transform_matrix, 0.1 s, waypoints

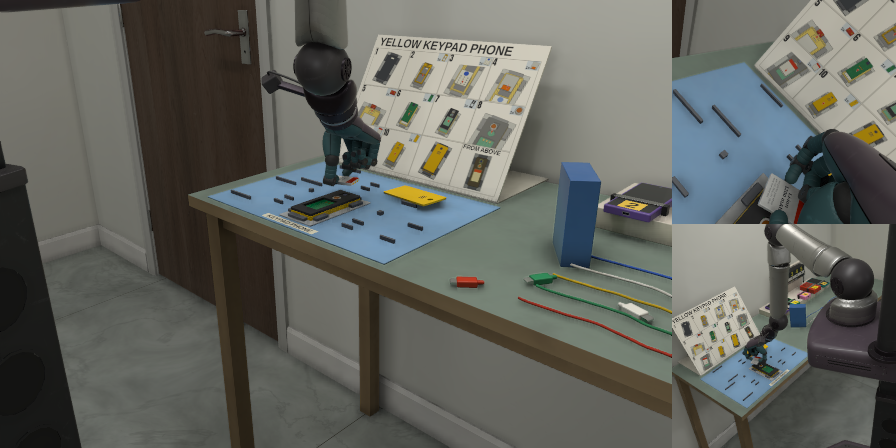R 488 -145 33, -1 8 -100, 100 -1 -1, 16, tips 17 25 106, 17 67 108, 7 43 70, -10 41 63, -21 39 57. Base. Camera -418 -607 366, 82 43 -37, 46 -89 -2
matrix: 0.007 1.000 -0.007 0.488 0.996 -0.006 0.084 -0.145 0.084 -0.007 -0.996 0.033; gripper: 0.016; thumb: 0.017 0.025 0.106; index: 0.017 0.067 0.108; middle: 0.007 0.043 0.070; ring: -0.010 0.041 0.063; little: -0.021 0.039 0.057
base: 0.000 0.000 0.000

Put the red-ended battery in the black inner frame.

matrix: -0.557 0.829 -0.051 0.461 0.826 0.559 0.072 -0.141 0.088 -0.003 -0.996 0.034; gripper: 0.014; thumb: 0.017 0.026 0.106; index: 0.017 0.066 0.107; middle: 0.006 0.043 0.071; ring: -0.009 0.041 0.064
base: 0.001 0.000 0.000
